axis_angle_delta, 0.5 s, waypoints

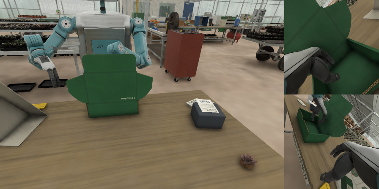R 468 -285 951, 5 4 -100, 88 48 7, 72, tips 15 3 124, 21 90 125, 4 90 125. L 571 9 920, 2 -1 -100, -99 15 -2, 36, tips 15 -21 124, 21 -72 125, 4 -72 125. Base. Camera 1249 -22 1287, -84 23 -49, 24 97 3

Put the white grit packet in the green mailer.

right position: 0.6 -6.7 -2.1; rotation: -0.05 0.07 -1.00 19.9; gripper: 7.2; thumb: 0.0 0.0 0.0; index: 0.0 0.0 0.0; middle: 0.0 0.0 0.0
left position: -1.1 0.3 3.9; rotation: 0.67 0.74 0.08 0.3; gripper: 3.6; thumb: 0.0 0.0 0.0; index: 0.0 0.1 0.0; middle: 0.0 0.0 0.0
base: 0.0 0.0 0.0
